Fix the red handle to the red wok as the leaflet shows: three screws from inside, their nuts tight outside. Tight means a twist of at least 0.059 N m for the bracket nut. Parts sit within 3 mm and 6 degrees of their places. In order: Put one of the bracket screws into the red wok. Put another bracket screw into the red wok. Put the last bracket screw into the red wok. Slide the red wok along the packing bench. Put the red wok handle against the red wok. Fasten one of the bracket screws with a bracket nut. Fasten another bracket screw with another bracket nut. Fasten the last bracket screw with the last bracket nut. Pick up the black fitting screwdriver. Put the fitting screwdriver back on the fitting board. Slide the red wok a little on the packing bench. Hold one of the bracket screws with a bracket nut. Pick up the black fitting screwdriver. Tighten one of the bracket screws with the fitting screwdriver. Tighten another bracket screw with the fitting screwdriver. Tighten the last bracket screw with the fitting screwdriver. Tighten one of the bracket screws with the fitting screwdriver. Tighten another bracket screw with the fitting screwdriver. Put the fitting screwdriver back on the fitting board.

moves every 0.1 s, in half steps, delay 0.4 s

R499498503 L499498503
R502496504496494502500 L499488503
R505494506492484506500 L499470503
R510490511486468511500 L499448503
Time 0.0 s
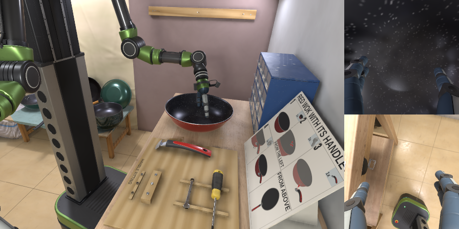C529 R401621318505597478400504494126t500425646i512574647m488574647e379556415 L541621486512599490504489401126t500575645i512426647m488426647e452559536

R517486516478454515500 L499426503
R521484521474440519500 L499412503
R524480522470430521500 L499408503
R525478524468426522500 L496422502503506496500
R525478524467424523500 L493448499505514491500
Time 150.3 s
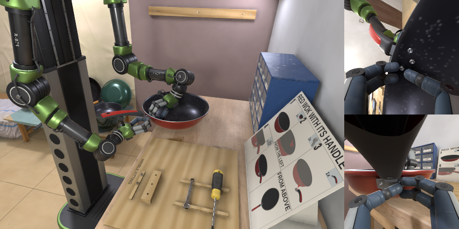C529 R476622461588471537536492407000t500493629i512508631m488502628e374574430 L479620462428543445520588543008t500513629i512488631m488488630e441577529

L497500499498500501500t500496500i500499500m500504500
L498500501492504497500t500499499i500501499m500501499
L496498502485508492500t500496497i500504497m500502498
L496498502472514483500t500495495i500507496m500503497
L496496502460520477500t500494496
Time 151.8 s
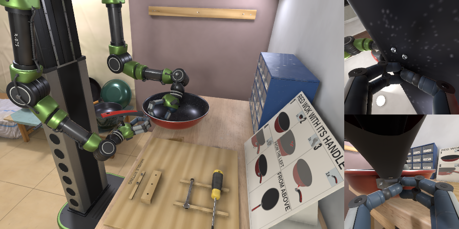C529 R476622461588471537536492407000t500493630i512508631m488502628e374574430 L478619461424535446554581476000t500507628i512490631m488497628e434577533

L495500504422544444500
L495500504422542444500
L495502504421540442500
L495502504419540443500
L497502504419540443500
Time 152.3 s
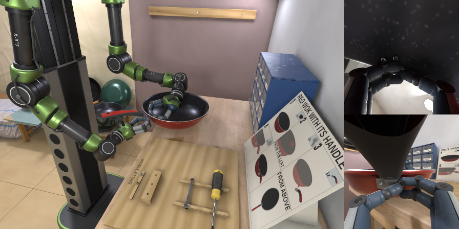C529 R476622461588471537536492407000t500493629i512508631m488502628e375574430 L478618462420535452558531425000t500507628i512491631m488497628e433577533

L497502504420538445500
L499502503426534452500
L499502503433532457500
L499502503443526465500
L498502501453522472500
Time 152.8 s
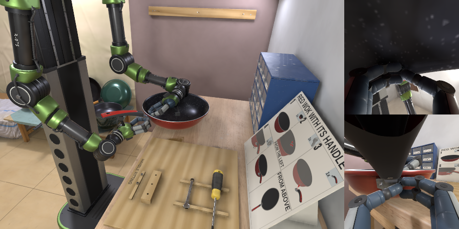C529 R476622461588471537536492407000t500493629i512508631m488502628e375574430 L477618463422543455529460413000t500507628i512491631m488497628e437577531

L498502501469514482500
Lt500494497i500509495m500502499
hold
hold
hold
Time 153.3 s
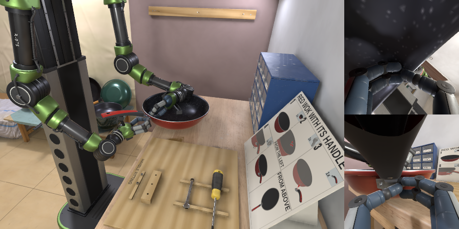C529 R476622461588471537536492407000t500493629i512508631m488502628e374574430 L477619463424544451500426433000t500507628i512491631m488497628e443577529

Lt500495498i500507496
Lt500498499i500503499m500501500
Lt500501500i500499500m500499500
L498498501503500501500t500502500i500498500m500498500
L500498500516494510500t500504500i500496500m500496500
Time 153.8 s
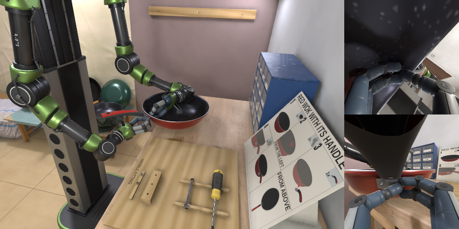C529 R476622461588471537536492407000t500493630i512508631m488502628e374574430 L477619463425543451494421439000t500507629i512491631m488497628e444577528

L503496501532486520500t500504500i500495500m500496500
L503496501558474537500t500504500i500498500m500494501
L502494499575464550500
L501494497589456559500m500496502
L503494496593454564500
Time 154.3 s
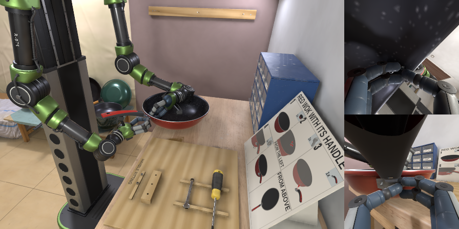C529 R476622461588471537536492407000t500492630i512508631m488502628e374574430 L477619463424544451498424435001t500509629i512489631m488495628e444577529

L503496496594450566500i500501499m500498501
L502498495592448567500
L502498495591446565500
L503498496591446565500
L503500496592444562500
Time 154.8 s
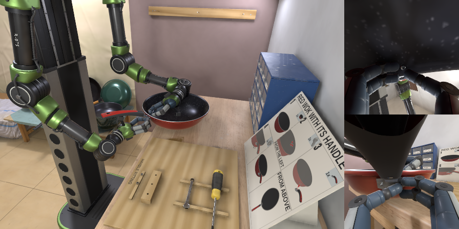C529 R476622461588471537536492407000t500492630i512508631m488502628e374574430 L478618463421541455533467411007t500513629i512487631m488489630e438577531

L505502496592444562500
L505502496593442559500
L504502498595444559500
L504502498597444558500
L502504499598446555500
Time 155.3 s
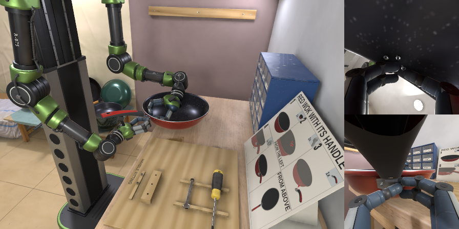C529 R476622461588471537536492407000t500492630i512508631m488502628e374574430 L478618462420534450560551439008t500513629i512488630m488488631e433577533

L502504499591452551500
L500506500582458545500
L499504498557472530500
hold
hold
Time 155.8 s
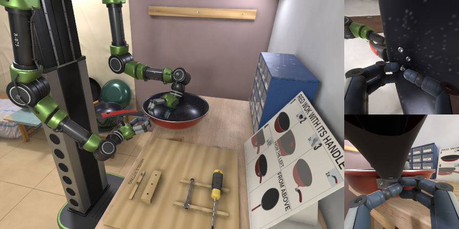C529 R476622461588471537536492407000t500492630i512508631m488502628e374574430 L479619462427538444540591510008t500513629i512488630m488488631e436577532

hold
hold
hold
Lt500499500m500501500
L497500499t500497499i500502499m500503499
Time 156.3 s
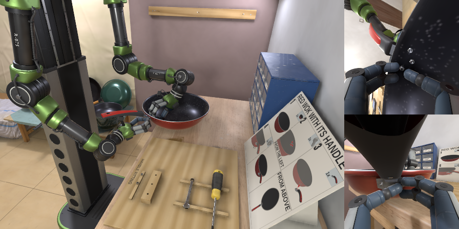C529 R476622461588471537536492407000t500492630i512508631m488502628e374574430 L479620461429543445520588543008t500513629i512488630m488488631e441577529

Lt500496500i500505500m500505500
Lt500496500
Lt500496501i500504501m500504501
L498498501497500499500t500496500m500504500
L498498501491504495500t500499499i500502499m500501499
L497498499485508492500t500496496i500504496m500502497
L497498499472514484500t500494495i500506495m500503497
L498498501461520479500
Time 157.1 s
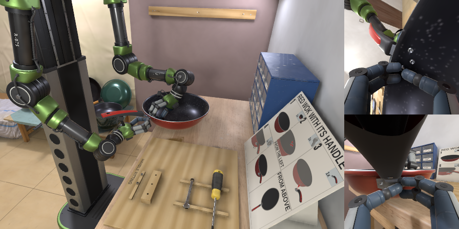C529 R476622461588471537536492407000t500492630i512508631m488502628e374574430 L479620461428543445520588543000t500508629i512491631m488493631e441577528

L496496502448526470500i500508496m500503499
L496496502438532463500
L496496502429538459500
Rt500507496i500492496 L496496502425540454500
L496496502421542451500
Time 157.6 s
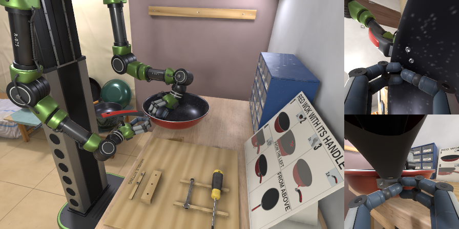C529 R476622461588471537536492407000t500492630i512508631m488502628e374574430 L479620461428541445529591530000t500507628i512491631m488496628e439577530

L495496503421544451500
L495498503422544449500
L495498503422544449500
L495498504423544446500
L497498504423544446500
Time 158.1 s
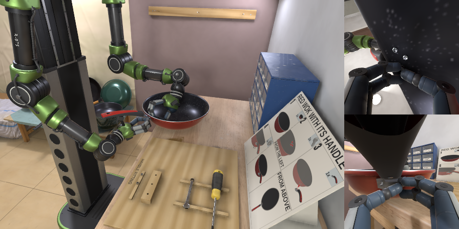C529 R476622461588471537536492407000t500492630i512508631m488502628e374574430 L478619461424535446554580476000t500507628i512491631m488497628e434577533

L495498504422544444500
L495500504422542444500
L495500504422540444500
L495502504422540444500
L497502504422538444500t500495498
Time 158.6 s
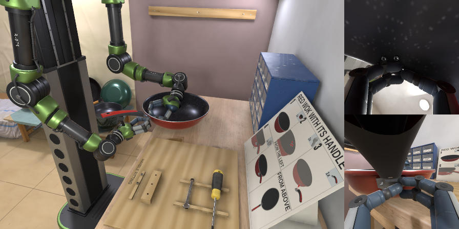C529 R476622461588471537536492407000t500493630i512508631m488502628e374574430 L477618462420535452558531425000t500507628i512491631m488497628e433577533

L497502504420538445500t500496498i500507496
L497502504425534450500t500495498
L497502504432530455500t500494497i500508496
L497502504445526464500i500508495m500502499
L499502503456520473500i500509495
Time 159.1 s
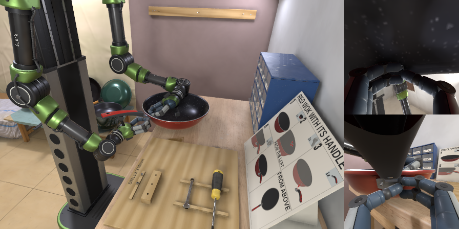C529 R476622461588471537536492407000t500493630i512508631m488502628e374574430 L477618463421542455533466412000t500507628i512491631m488497628e437577531

L498502501472514483500
hold
Li500508496m500501500
Lt500493496m500502499
Li500508495
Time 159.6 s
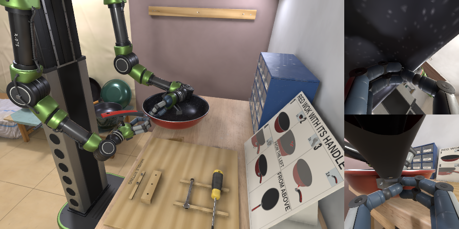C529 R476622461588471537536492407000t500493630i512509631m488502628e374574430 L477619463424544451499425434000t500507629i512491631m488498628e443577529

hold
hold
Lt500497498i500504498m500501500
Lt500499500i500501500m500500501
Lt500502500i500498500m500498500
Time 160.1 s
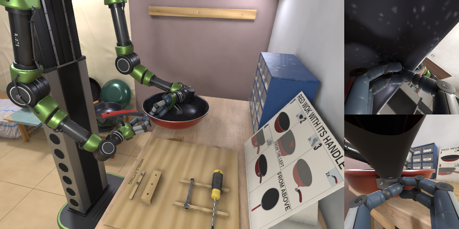C529 R476622461588471537536492407000t500493630i512509631m488502628e375574430 L477619463424543451494421439000t500507629i512491631m488498628e445577528

L498500501503500501500t500503500i500497500m500497500
L498498501515494508500t500505500i500495500m500496499
Ri500490494m500498499 L501496502532486520500i500497500m500496500
L503494501558474537500m500495500
L504494498577464549500m500495501
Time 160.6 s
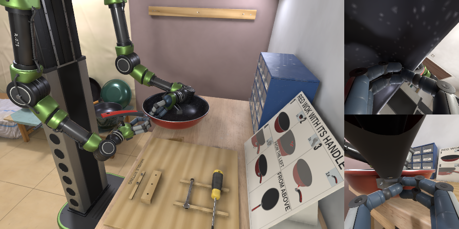C529 R476622461588471537536492407000t500493630i512509631m488502628e375574430 L477619463424543451494421439000t500508629i512491631m488497629e445577528

L501494497589458559500m500496502
L503494496592454562500m500497502
L503496496593450564500t500501501
L502498495593448564500
L502498495591446565500
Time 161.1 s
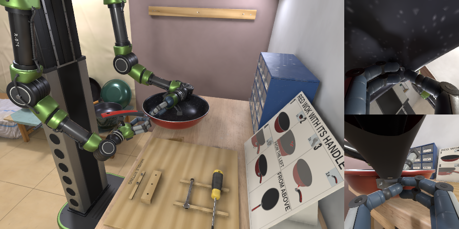C529 R477622461588471537536492407000t500493630i512509631m488502628e374574430 L477619463422543454514441420006t500512629i512487631m488491629e441577530

L502498495591444565500
L503500496593444564500
L505500496594444561500
L505502497593442559500
L505502497595442559500
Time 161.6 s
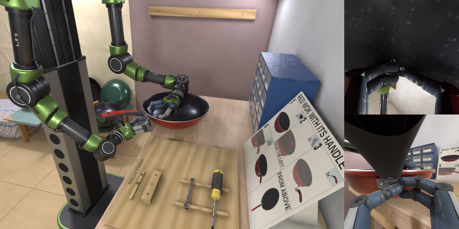C529 R476622461588471537536492407000t500493630i512509631m488502628e375574430 L478618462419537454554514417008t500513630i512487631m488489630e434577532

L504504498596444556500
L502504499598446555500
L500504500591452551500
L499504498582458545500
L499504498557472530500
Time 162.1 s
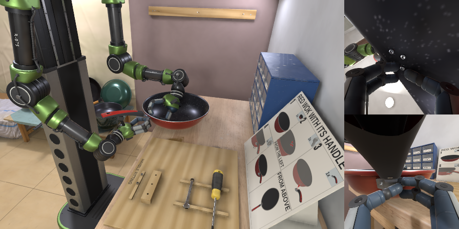C529 R476622461588471537536492407000t500493630i512509631m488502628e375574430 L479619462423535446555579472008t500513630i512487631m488488630e434577533

hold
L498500501
hold
hold
hold
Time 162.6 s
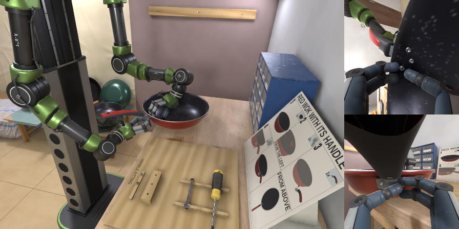C529 R476622461588471537536492407000t500493630i512509631m488502628e374574430 L479620461428542445523589538008t500513630i512487631m488488630e440577529

L497500499t500498499i500501499m500501500
Lt500496498i500503499m500502499
Lt500495500i500505500m500505500
Lt500496500
Lt500496501i500505501m500504501
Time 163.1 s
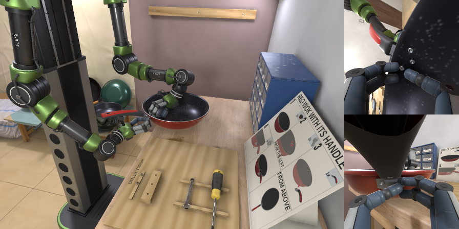C529 R476622461588471537536492407000t500493630i512509631m488502628e375574430 L479620461428543445520588543008t500513630i512487631m488488630e441577528

L497498499497502499500t500500501i500501499m500499500
L497498499492504497500t500498498i500503498m500501499
L497498499485508492500t500495496i500505496m500503498
L496498502472514484500t500495496i500504497m500503498
L496498502460520477500t500496498m500502499
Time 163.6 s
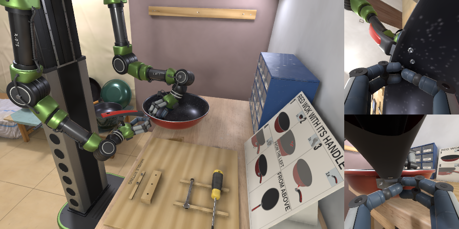C529 R476622461588471537536492407000t500493630i512508631m488502628e375574430 L479620461428543445520588543000t500508629i512491632m488493631e441577528

L496498502448526470500i500505497
L496496502438532463500
L496496502429536459500i500506497m500501500
L496496502423540455500t500496498
L496496502422542453500
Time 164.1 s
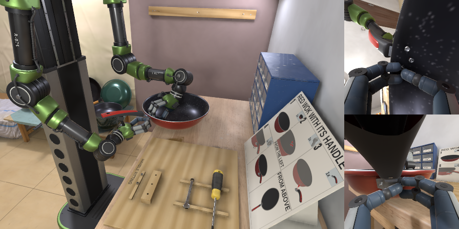C529 R476622461588471537536492407000t500493630i512508631m488502628e374574430 L479620461427541445531591526000t500507628i512490631m488495629e439577530

L496498502421544451500t500495497i500507496m500502499
L496498502422544449500
L496498502422544449500t500494496i500508496
L495498503423544446500t500493496m500502499
L495498504423544446500
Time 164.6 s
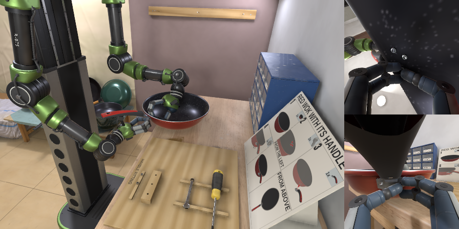C529 R476622461588471537536492407000t500493630i512508631m488502628e374574430 L478619461423535446554580475000t500507629i512491631m488496629e434577533

L495500504422544444500
L495500504422542444500
L495502504422540444500
L495502504422540444500
L495502504420540445500
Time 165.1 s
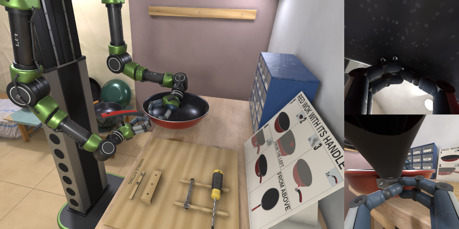C529 R476622461588471537536492407000t500493630i512508631m488502628e374574430 L477618462420536452558531425000t500507629i512491631m488497628e433577533

L497502504420538445500
L497502504426534452500
L497502504433530457500
L497502504443526465500
L496502502456522473500t500494497
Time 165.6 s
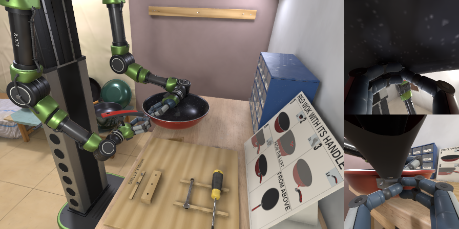C529 R476622461588471537536492407000t500493630i512508631m488502628e375574430 L477618463421542455532466412000t500507629i512491631m488497628e437577531

L498502501472514483500t500495497m500501500
Lt500496498i500507497m500500501
Lt500495497i500507496m500501500
Lt500494496i500508496m500501499
L497500499499500498500
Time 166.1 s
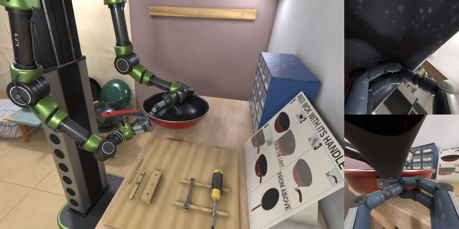C529 R477622461588471537536492407000t500493630i512508631m488502628e375574430 L477619463424543452499425434000t500507629i512491631m488497628e443577529

Lt500493495i500509495m500502498
Lt500493496
hold
hold
Lt500496498i500505498m500501500
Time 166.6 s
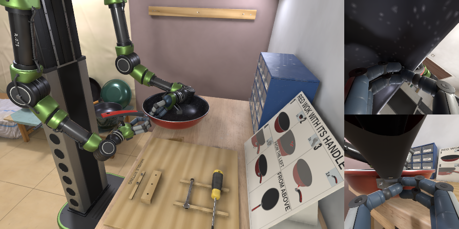C529 R477622461588471537536492407000t500493630i512508631m488502628e375574430 L477619463424543451494421439000t500507629i512491631m488497628e445577528

Lt500500499i500501500m500500501
Lt500502500i500498500m500498500
L498498501503500501500t500503500i500497500m500497500
L498498501516494510500t500504500i500495500m500496499
L501496502533486522500i500497500m500496500
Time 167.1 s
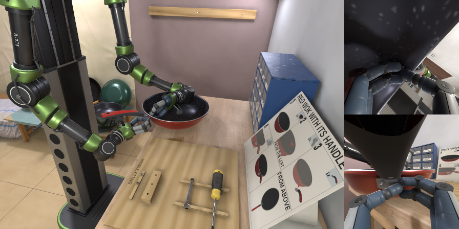C529 R476622461588471537536492407000t500493630i512508631m488502628e375574430 L477619463425544451494421439000t500507629i512491631m488497628e445577528

L503494501558474537500t500503500i500499500m500495501
L504494498577464549500m500495502
L501494497589456559500
L503496496592452562500t500501501i500501500
L503496496593450564500
